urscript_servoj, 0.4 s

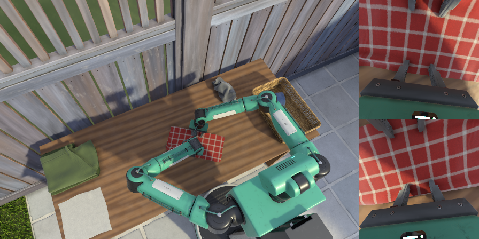R joints 85 7 -110 78 98 -66 -72, 576 60 815, -12 10 -99, 64 76 0, 48. L joints 82 41 -109 118 66 -66 44, 477 135 815, 11 -9 -99, -64 -77 0, 50. Torso joints 637. Base. Camera 75 438 2326, 39 -19 -90, -43 -90 1
servoj([1.4817, 0.1276, -1.9135, 1.3537, 1.7099, -1.1542, -1.2554]) # right
rq_move(143) # right
servoj([1.4250, 0.7093, -1.9048, 2.0630, 1.1540, -1.1504, 0.7673]) # left
rq_move(139) # left
set_torso([0.637])
set_base([0.000, 0.000, 0.0000])

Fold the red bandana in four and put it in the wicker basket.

servoj([1.4765, 0.1263, -1.9163, 1.3501, 1.7077, -1.1517, -1.2569]) # right
rq_move(159) # right
servoj([1.4209, 0.7079, -1.9051, 2.0538, 1.1552, -1.1471, 0.7602]) # left
rq_move(158) # left
set_base([0.000, 0.000, 0.0001])
